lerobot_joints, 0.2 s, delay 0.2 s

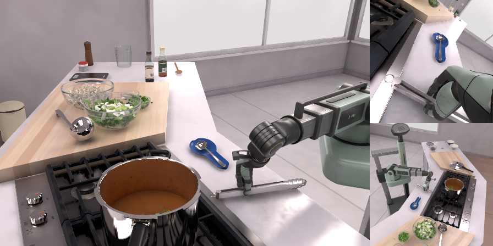R joints -56 92 58 58 -26 -105 115, 389 360 18, -6 12 -99, 45 -88 -14, 13, tips 15 33 123, 22 59 125, 4 61 125, -13 62 121. Torso joints 628. Camera 320 1250 637, 26 -87 -41, -96 -29 1
{"j1.pos": -55.7, "j2.pos": 91.9, "j3.pos": 57.6, "j4.pos": 57.6, "j5.pos": -26.1, "j6.pos": -105.3, "j7.pos": 114.8, "grip.pos": 13, "thumb_x.pos": 15.0, "thumb_y.pos": 32.7, "thumb_z.pos": 123.4, "index_x.pos": 21.7, "index_y.pos": 59.4, "index_z.pos": 125.4, "middle_x.pos": 3.9, "middle_y.pos": 60.9, "middle_z.pos": 125.0, "ring_x.pos": -12.7, "ring_y.pos": 62.5, "ring_z.pos": 121.3, "t1.pos": 627.7}

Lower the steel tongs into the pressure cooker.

{"j1.pos": -54.9, "j2.pos": 97.1, "j3.pos": 52.4, "j4.pos": 52.4, "j5.pos": -24.6, "j6.pos": -106.4, "j7.pos": 112.5, "grip.pos": 0, "thumb_x.pos": 17.6, "thumb_y.pos": 49.0, "thumb_z.pos": 118.1, "index_x.pos": 20.7, "index_y.pos": 47.1, "index_z.pos": 121.0, "middle_x.pos": 4.1, "middle_y.pos": 55.1, "middle_z.pos": 122.7, "ring_x.pos": -12.7, "ring_y.pos": 60.5, "ring_z.pos": 120.8, "t1.pos": 627.8}
